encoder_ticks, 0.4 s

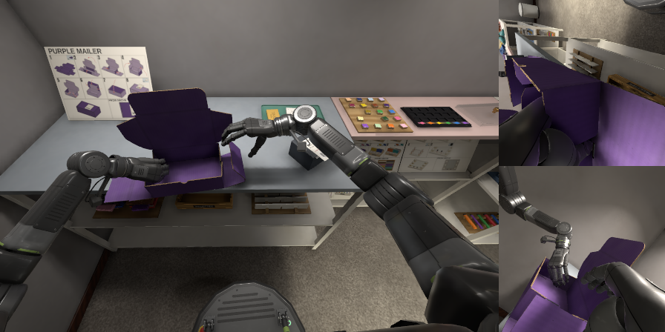R joints 59 26 -52 69 123 -62 -75, 540 -10 902, 0 62 -79, 0 79 62, 91, tips 15 -6 124, 21 100 125, 4 99 126, -13 100 122, -27 97 106. L joints 31 47 -25 93 75 -63 -106, 544 284 799, 70 5 -71, 20 94 27, 0, tips 17 -43 123, 16 -56 126, 4 -50 123, -12 -51 120, -27 -50 109. Torso joints 256. Base. Head -5 47. Camera 105 -7 1340, 63 -6 -77, -8 -100 1
2723,2340,1457,2829,3449,1338,1196,91,15,-6,124,21,100,125,4,99,126,-13,100,122,-27,97,106,2401,2578,1762,3112,2902,1334,845,0,17,-43,123,16,-56,126,4,-50,123,-12,-51,120,-27,-50,109,256,0,0,2048,1995,2578

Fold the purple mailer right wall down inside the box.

2700,2335,1461,2789,3479,1325,1133,92,15,-6,124,21,100,125,4,100,125,-13,100,122,-28,101,105,2390,2573,1759,3101,2902,1345,826,0,19,-68,110,20,-38,119,4,-46,121,-12,-52,120,-27,-51,109,256,0,0,2048,1995,2578
